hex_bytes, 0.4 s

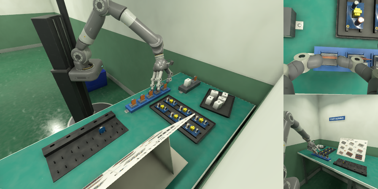R 165 493 772, 25 90 -35, -77 -3 -64, 24, tips 0 -27 158, 30 100 174, 0 21 160, -30 100 174. Base. Camera 564, 0 61 80, 100 0 0

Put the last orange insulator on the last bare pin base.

8048007EE800800800D2F8007B381780080080080086081D800800800800800800
